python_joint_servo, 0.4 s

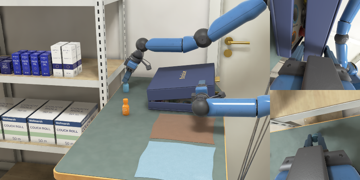R joints 2 47 41 1 -62 -2, 787 -233 75, 45 0 -89, 0 -100 0, 22. L joints -1 -12 98 90 -89 3, 353 -12 116, 0 -100 -1, 12 -1 99, 68. Torso joints 717. Base. Camera 310 1544 661, 22 -92 -33, -97 -23 -2
right.servo_j([0.030, 0.822, 0.722, 0.018, -1.078, -0.038])
right.gripper.move(0.022)
left.servo_j([-0.019, -0.217, 1.715, 1.565, -1.548, 0.050])
left.gripper.move(0.068)
torso.move(0.717)
base.move(0.000, 0.000, 0.000)

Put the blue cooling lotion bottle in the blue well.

right.servo_j([0.037, 0.805, 0.825, 0.020, -1.165, -0.044])
right.gripper.move(0.019)
left.servo_j([-0.023, -0.216, 1.714, 1.567, -1.545, 0.048])
